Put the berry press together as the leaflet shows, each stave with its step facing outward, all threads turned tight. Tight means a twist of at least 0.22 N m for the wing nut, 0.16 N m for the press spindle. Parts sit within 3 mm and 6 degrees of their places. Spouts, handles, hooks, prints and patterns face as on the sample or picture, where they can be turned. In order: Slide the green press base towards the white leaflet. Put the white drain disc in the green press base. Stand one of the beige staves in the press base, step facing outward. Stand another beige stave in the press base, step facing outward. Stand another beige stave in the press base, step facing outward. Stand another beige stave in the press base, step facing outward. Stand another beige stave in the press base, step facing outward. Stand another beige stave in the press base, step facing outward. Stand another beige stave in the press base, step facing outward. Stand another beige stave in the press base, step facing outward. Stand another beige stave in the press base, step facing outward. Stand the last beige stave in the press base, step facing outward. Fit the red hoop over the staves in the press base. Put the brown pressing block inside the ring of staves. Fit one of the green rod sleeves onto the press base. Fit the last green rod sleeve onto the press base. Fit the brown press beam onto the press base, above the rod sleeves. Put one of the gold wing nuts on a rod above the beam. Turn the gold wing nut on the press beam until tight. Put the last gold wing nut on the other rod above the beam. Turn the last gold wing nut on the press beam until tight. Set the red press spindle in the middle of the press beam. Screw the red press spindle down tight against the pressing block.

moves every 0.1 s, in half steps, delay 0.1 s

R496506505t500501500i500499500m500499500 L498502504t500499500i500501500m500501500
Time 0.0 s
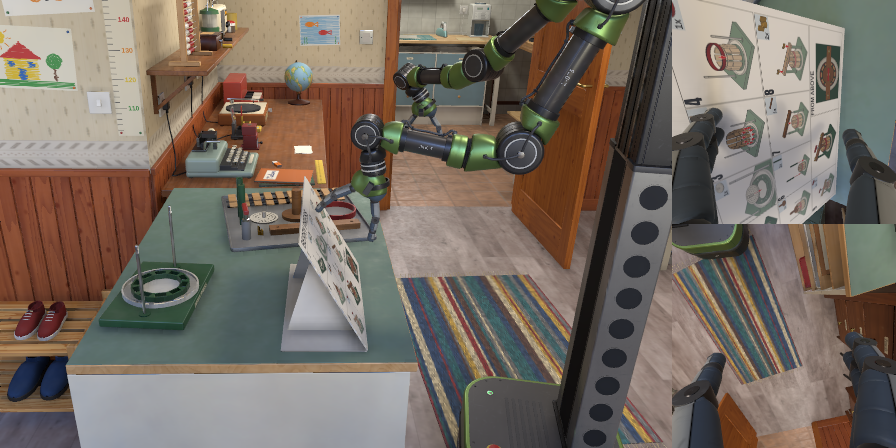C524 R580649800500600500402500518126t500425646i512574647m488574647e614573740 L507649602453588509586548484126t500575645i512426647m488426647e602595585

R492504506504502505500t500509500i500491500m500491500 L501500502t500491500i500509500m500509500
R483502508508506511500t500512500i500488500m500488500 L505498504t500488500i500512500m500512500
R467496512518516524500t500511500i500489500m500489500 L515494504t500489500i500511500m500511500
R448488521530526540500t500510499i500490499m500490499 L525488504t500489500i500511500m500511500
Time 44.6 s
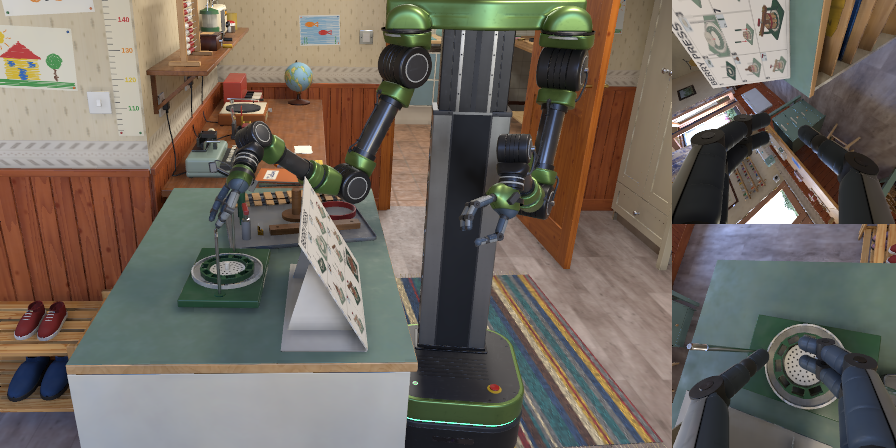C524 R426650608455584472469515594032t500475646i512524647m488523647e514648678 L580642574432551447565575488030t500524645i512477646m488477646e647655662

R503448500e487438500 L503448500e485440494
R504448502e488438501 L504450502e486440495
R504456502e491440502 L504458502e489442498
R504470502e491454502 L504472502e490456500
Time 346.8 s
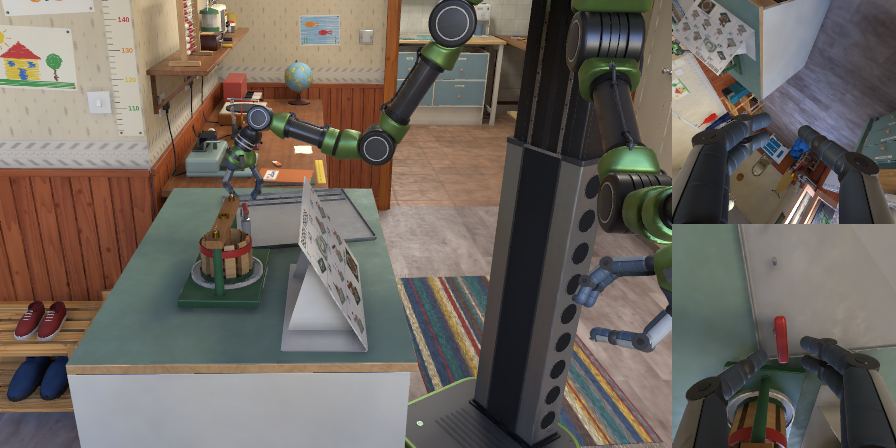C524 R433662678506600501597494524035t500473645i512526647m488525647e531617668 L580600414433564537513559420029t500524645i512477647m488477647e624589488

R501516502
hold
hold
hold
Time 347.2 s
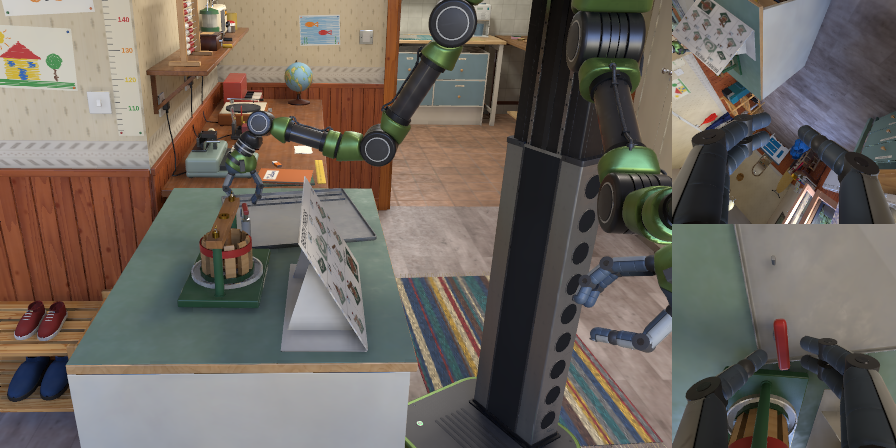C524 R433665678506600502597494523035t500473645i512526647m488525647e532618668 L580600414433564537513559420029t500524645i512477647m488477647e624589488

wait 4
R500502503
hold
hold
hold
R501506504t500504500i500495500m500496500
R500512503i500494500m500495500
R500520503t500504500m500495500
R500526503t500504500i500494500m500495500
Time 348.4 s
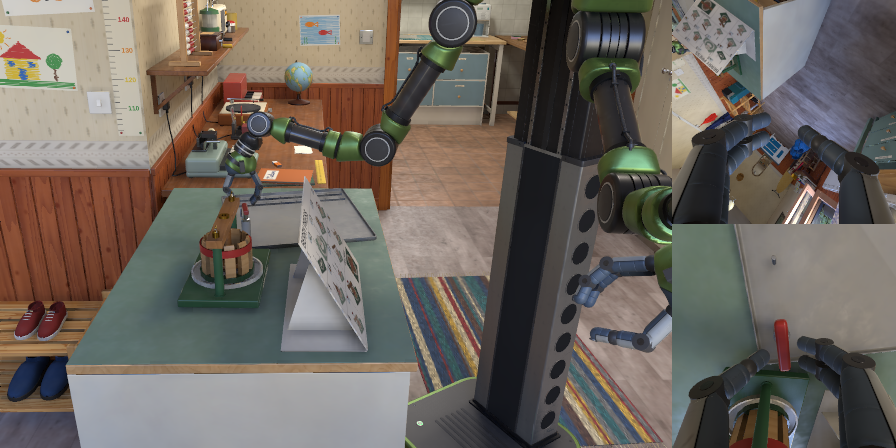C524 R433665678506600502597494523028t500476645i512522647m488522647e532618668 L580600414433564537513559420029t500524645i512477647m488477647e624589489

R501530502t500504500i500494500m500495500
R501532502t500504500i500494500m500495500
R501526502t500504500i500494500m500495500
R501520504t500504500i500494500m500495500
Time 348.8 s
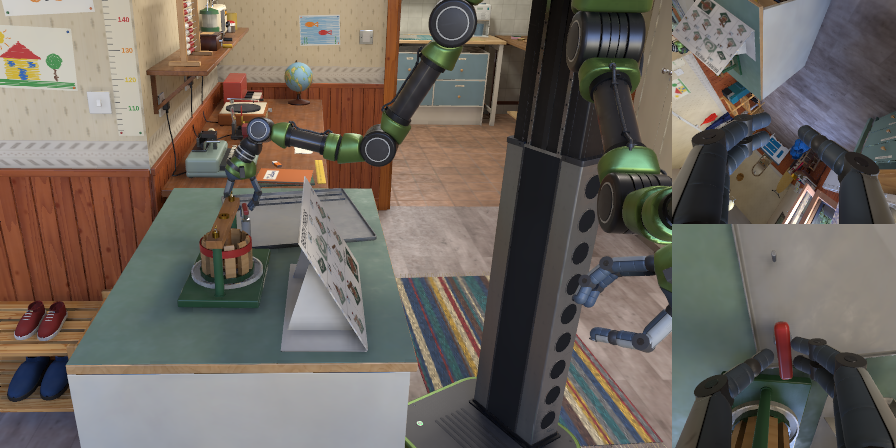C524 R433670678506600502597494523018t500481645i512516647m488516647e532618667 L580600414433564537513559420029t500524645i512477647m488477647e624589489

Rt500504501i500494500m500495500
Rt500499500i500499499m500498500
Rt500509496i500491496m500492497
Rt500520490i500484492m500485493
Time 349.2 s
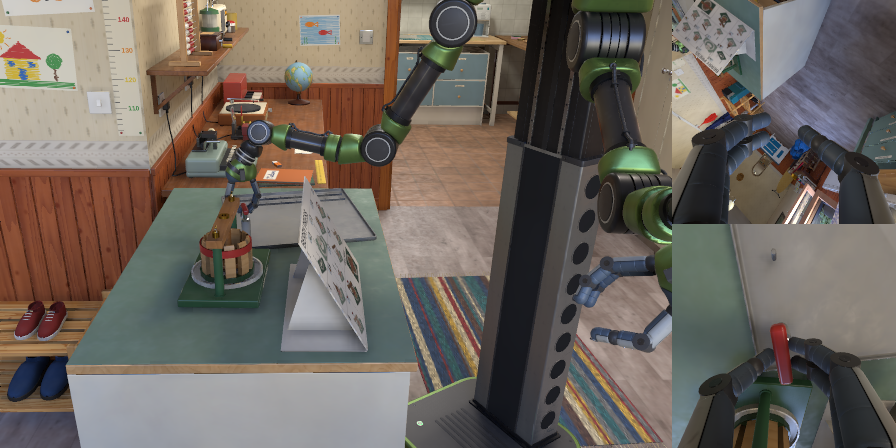C524 R433671678505600502597494523014t500482646i512512647m488514647e532618667 L580600414433564537513559420029t500524645i512477647m488477647e624589489

R500504503t500527485i500478489m500479489
Rt500526486m500480490
R501498502t500525487
R501490502
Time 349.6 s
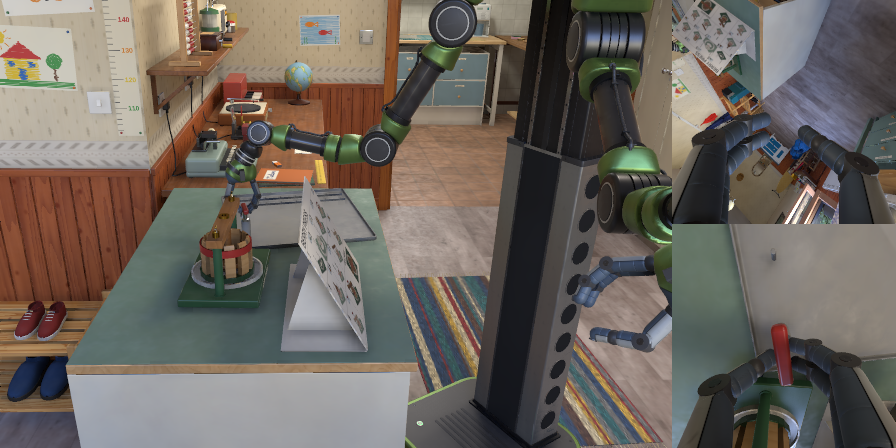C524 R433672678506600502597494523010t500485644i512511646m488512646e532618667 L580600414433564537513559420029t500524645i512477647m488477647e624589489

R500478503
R500462503
R500450503500498500500
R501442502506494501500
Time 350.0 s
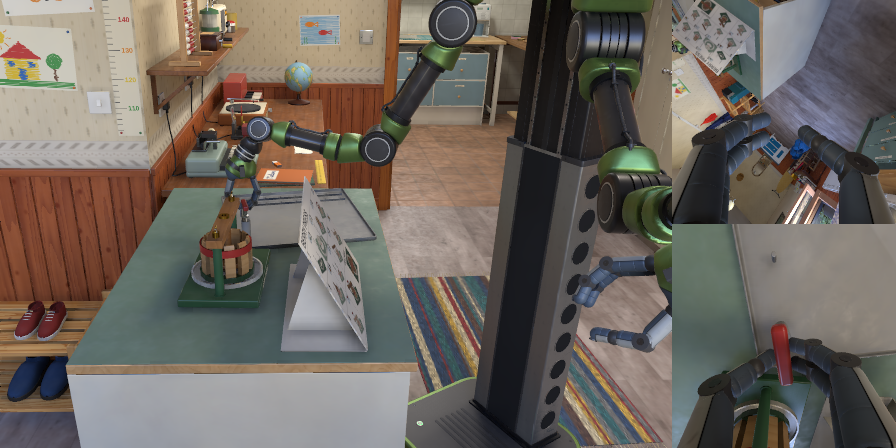C524 R433666678506600502597494523010t500485644i512511646m488512646e532618667 L580600414433564537513559420029t500524645i512477647m488477647e624589488

R502442499514480502500
R502448496528462504500
R502454493539446506500
R503460488549434508500
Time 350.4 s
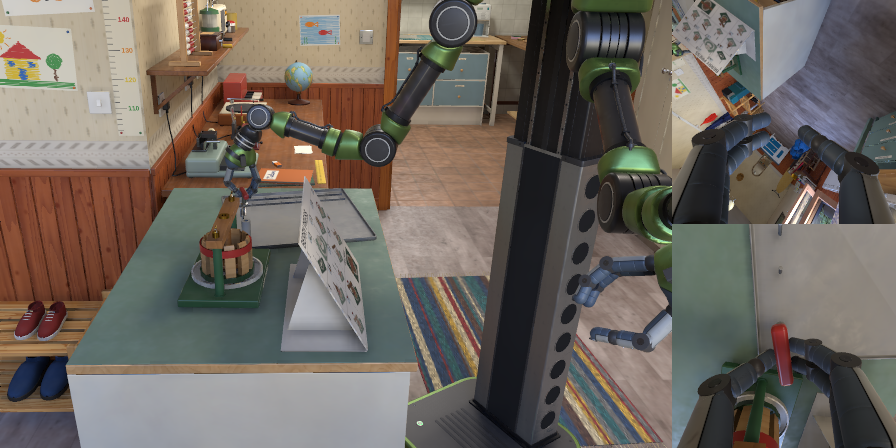C524 R433657677502599515592492539010t500485644i512511646m488512646e532618666 L580600414433564537513559420029t500524645i512477647m488477647e624589488

R504462485553428510500
R503466480554426509500
R503468478554426509500
R503470478554426509500
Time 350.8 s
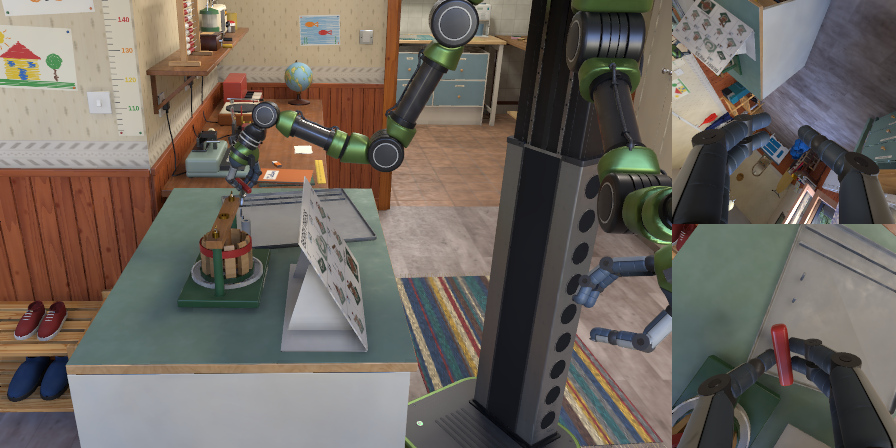C524 R433652675487591539574482565009t500485644i512511646m488512646e536620662 L580600414433564537513559420029t500524645i512477647m488477647e624589488

R504472475554424509500
R504474472554424509500
R504476472554424509500
R504478472554424509500
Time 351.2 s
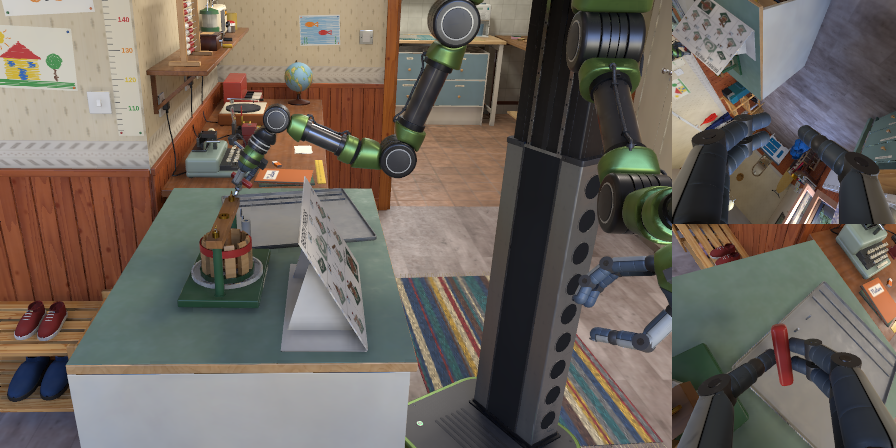C524 R433646671462575554543462582009t500485644i512511646m488512646e543623659 L580600414433564537513559420029t500524645i512477647m488477647e624589489

R504480472554424509500
R504480472556424508500
R503482470556424508500
R503482470555424506500
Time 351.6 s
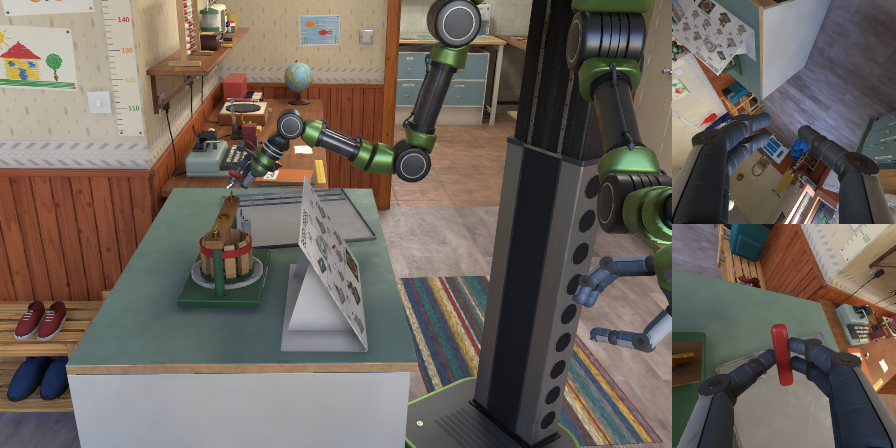C524 R432642665432553551506435575009t500485644i512511646m488512646e555626658 L580600414433564537513559420029t500524645i512477647m488477647e624589489

R501484472555422506500
R501484472555422506500
R501484472553422508500
R501484472553424508500
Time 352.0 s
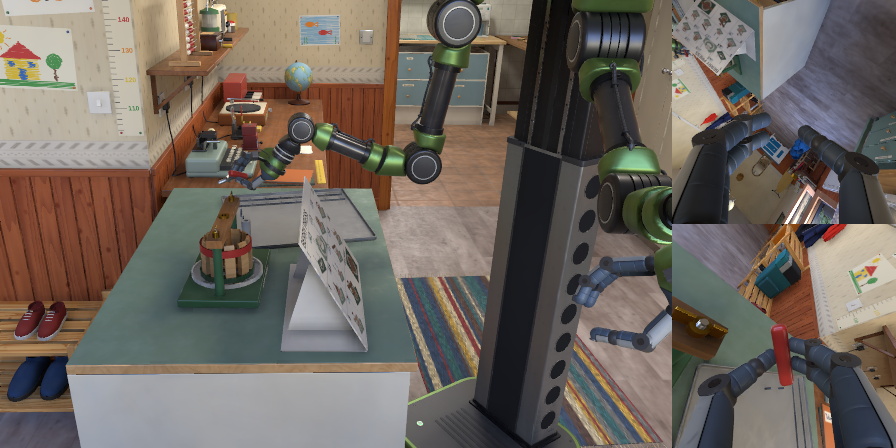C524 R432639660414538534484417553009t500485644i512511646m488512646e560627658 L580600414433564537513559420029t500524645i512477647m488477647e624589489

R501484472555424506500
R500486470555424506500
R498484471555422506500
R498486471555422506500t500524488m500479490
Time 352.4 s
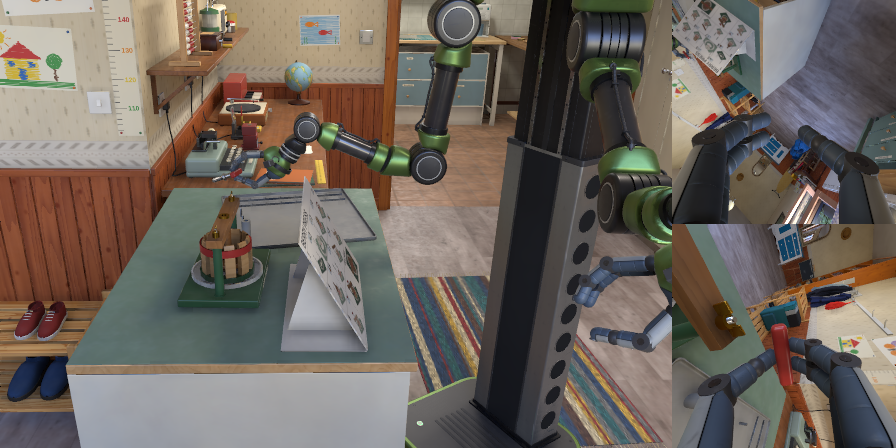C524 R432636654404529504472405515009t500485644i512511646m488512646e564627659 L580600414433564537513559420029t500524645i512477647m488477647e624589489

R497486470555422506500
R497486470555424506500
R496486468555424506500
R496486468556424505500
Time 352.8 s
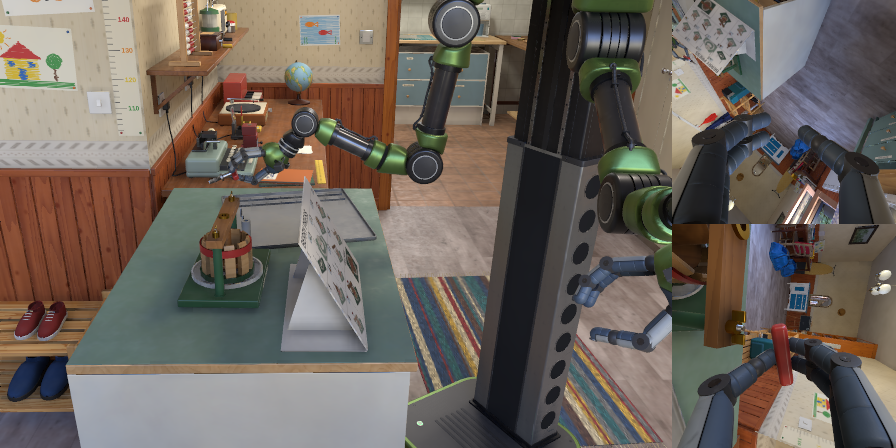C524 R431633647410530467480407469009t500485644i512511646m488512646e560627660 L580600414433564537513559420029t500524645i512477647m488477647e624589489

R496486468556422505500
R496486468555422504500
R495486466555424504500
R495486466555424504500
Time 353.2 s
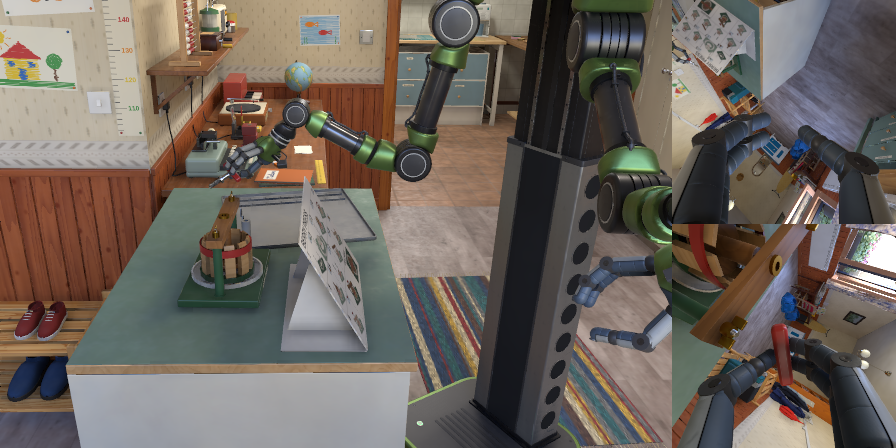C524 R431631641427540445500419441009t500485644i512511646m488512646e554626660 L580600414433564537513559420029t500524645i512477647m488477647e624589489

R494486465555424504500
R495486464555424504500
R495486464557424502500
R494486462557424502500
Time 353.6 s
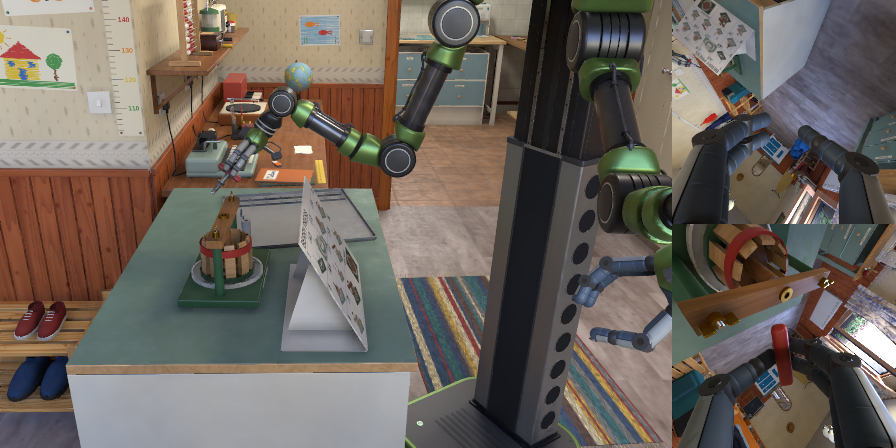C524 R430628634455561434535445425009t500485644i512511646m488512646e540622659 L580600414433564537513559420029t500524645i512477647m488477647e624589489

R493486460557424502500
R493488460557424502500
R494488459557424502500
R496490458557424502500
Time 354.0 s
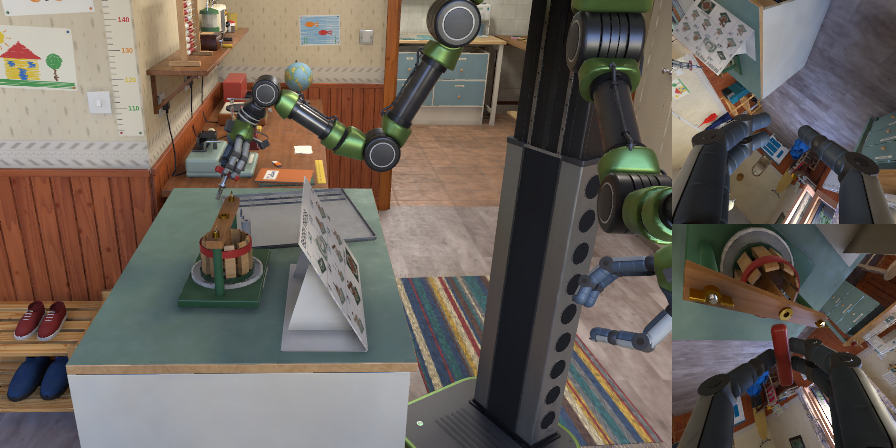C524 R430627627481581444567469433009t500485644i512511646m488512646e529616656 L580600414433564537513559420029t500524645i512477647m488477647e624589489

R496490458556424501500
R496492458556424501500
R496492465546438501500
R499496478528460501500
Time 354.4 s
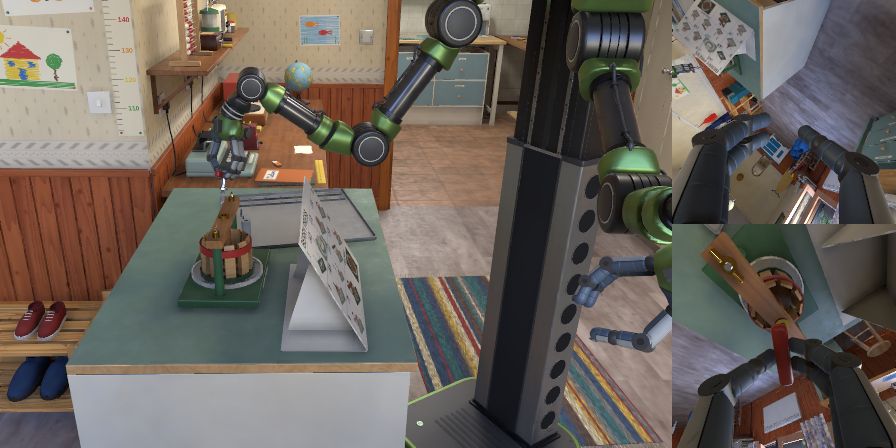C524 R429625620500595468591486460009t500485644i512511646m488512646e521611649 L580600414433564537513559420029t500524645i512477647m488477647e624589489

R500498493514482502500
R501500502
hold
hold
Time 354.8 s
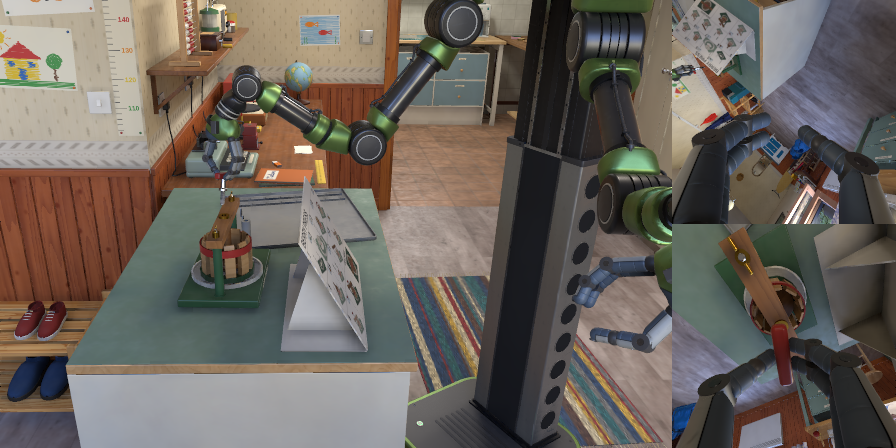C524 R429625619502597474594489467009t500485644i512511646m488512646e520610647 L580600414433564537513559420029t500524645i512477647m488477647e624589489

R499502488517478500500
R498502474533456500500
R498508467540446500500
R498516471537452500500
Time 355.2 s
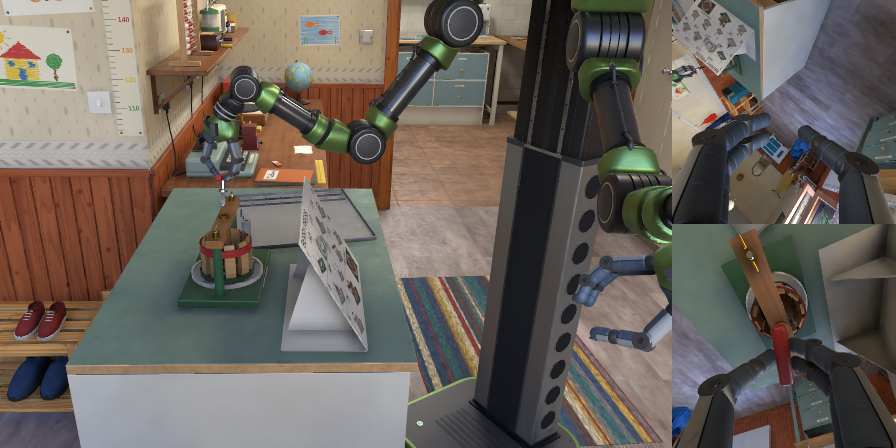C524 R429626617505599485597492479009t500485644i512511646m488512646e519609645 L580600414433564537513559420029t500524645i512477647m488477647e624589489

R500520483526468501500
R502520493
hold
R502508503500498500500
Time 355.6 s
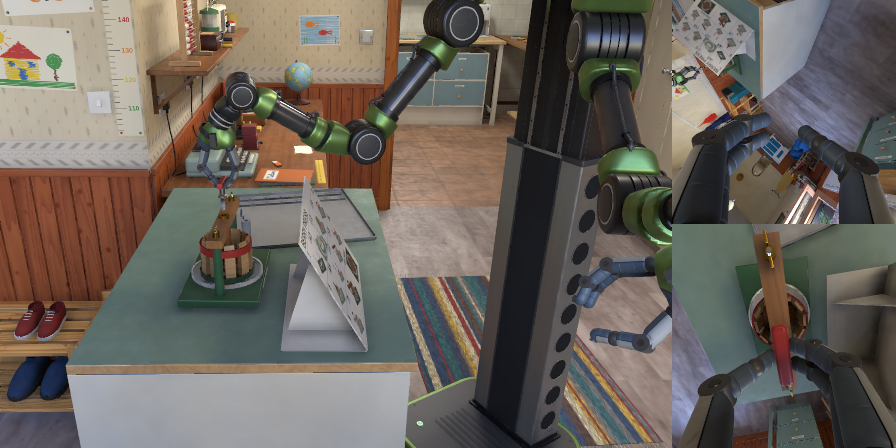C524 R429629613506600500600494496009t500485644i512511646m488512646e519608641 L580600414433564537513559420029t500524645i512477647m488477647e624589489

R501504504
hold
hold
hold
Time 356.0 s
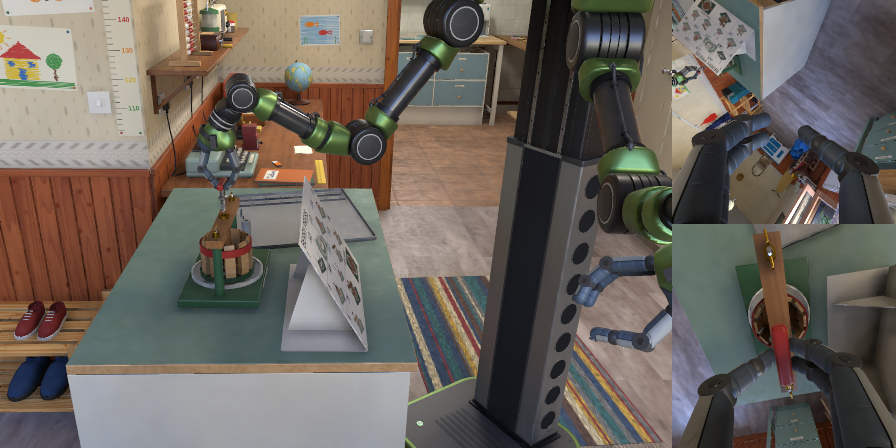C524 R429629613506600500600494496009t500485644i512511646m488512646e519608641 L580600414433564537513559420029t500524645i512477647m488477647e624589489

hold
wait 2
Rt500523489i500478489m500479489
R504500505
hold
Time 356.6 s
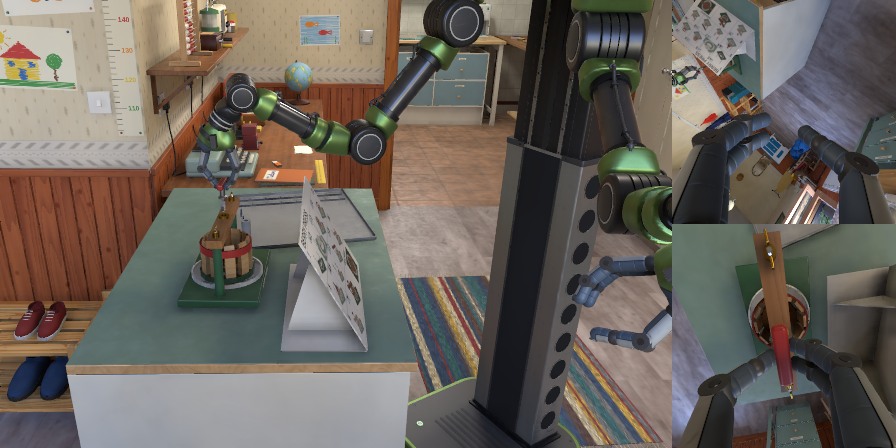C524 R429629613506600500600494496009t500485644i512511646m488512646e519608641 L580600414433564537513559420029t500524645i512477647m488477647e624589489

hold
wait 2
R500502503
R500502503500500497500
R498504501
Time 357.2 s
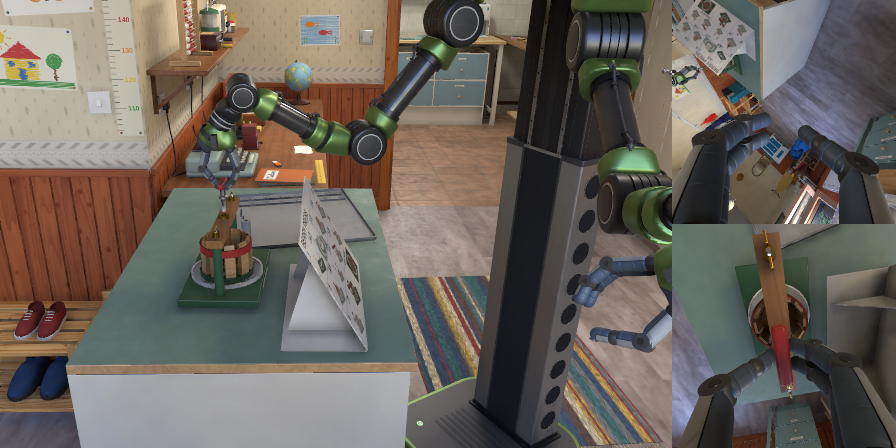C524 R429629614506600500600494496009t500485644i512511646m488512646e519608641 L580600414433564537513559420029t500524645i512477647m488477647e624589489

R501506502500500497500
R501508502
R501510502
R501512504
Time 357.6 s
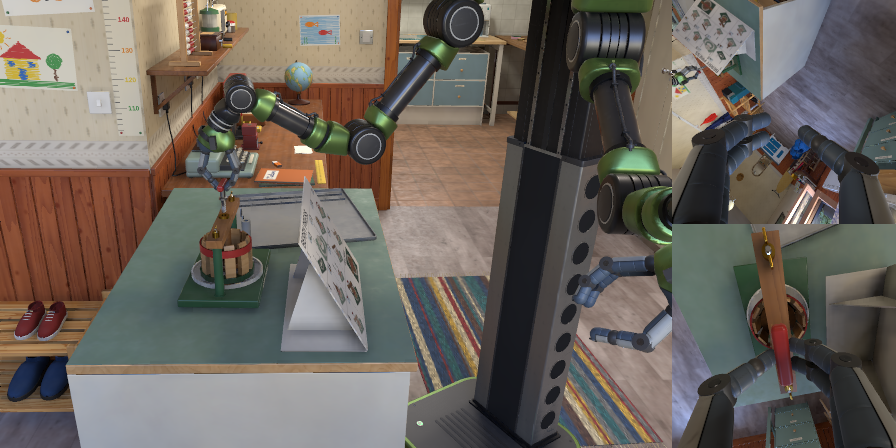C524 R429630613507600500600493496009t500485644i512511646m488512646e518608641 L580600414433564537513559420029t500524645i512477647m488477647e624589489

R501514504
R501516504
R502516503
R502516503
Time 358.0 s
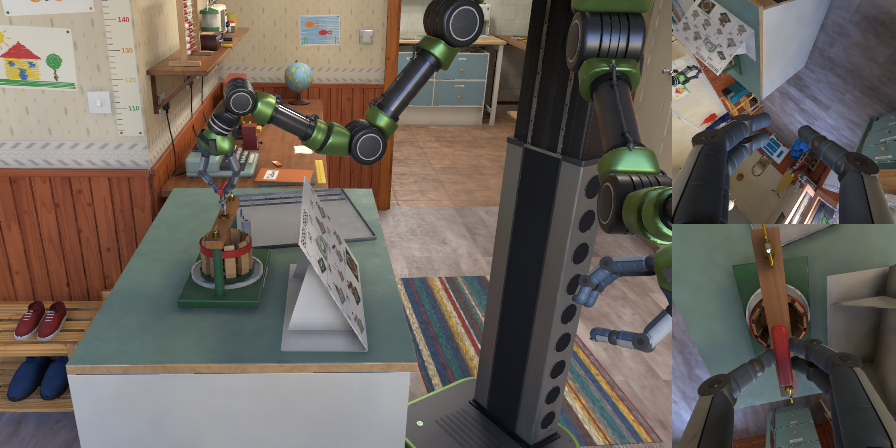C524 R429632613508600500600493496009t500485644i512511646m488512646e519608641 L580600414433564537513559420029t500524645i512477647m488477647e624589489

R502516503
R501516504
R501516504
R500514503
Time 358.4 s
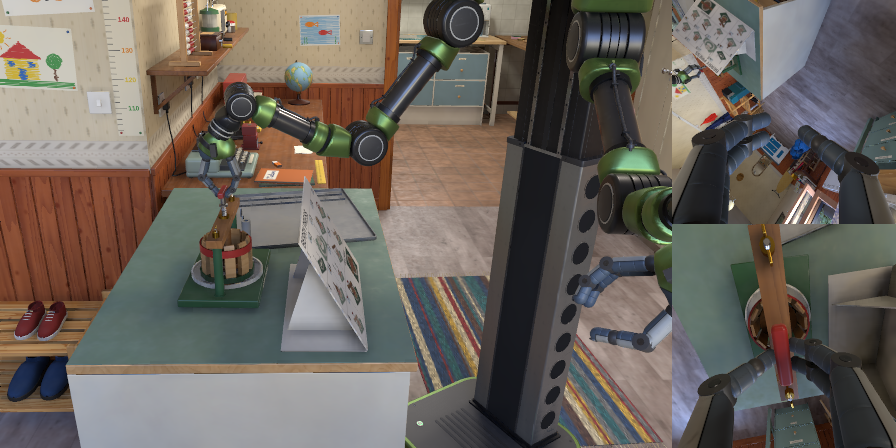C524 R429635613507600500600493496009t500485644i512511646m488512646e520609641 L580600414433564537513559420029t500524645i512477647m488477647e624589489

R500514503
R500512503
R502510503
hold
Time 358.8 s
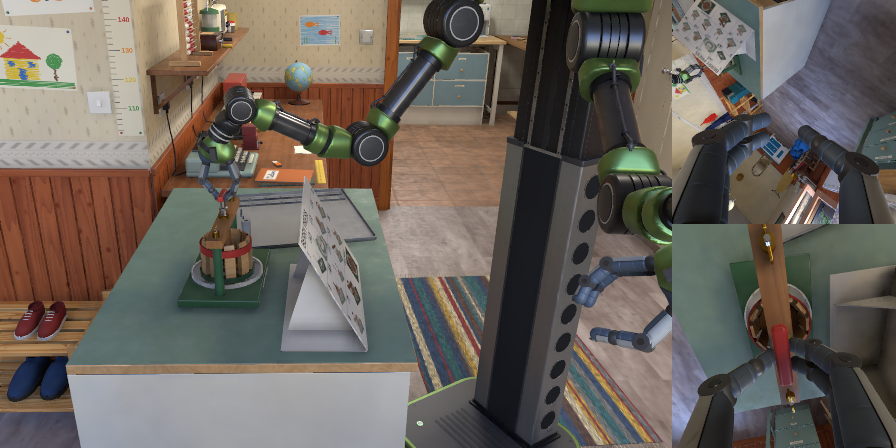C524 R429637613507600500600493496009t500485644i512511646m488512646e520609641 L580600414433564537513559420029t500524645i512477647m488477647e624589489

R502504503
hold
hold
R501502504499516498500
R501502504499532498500
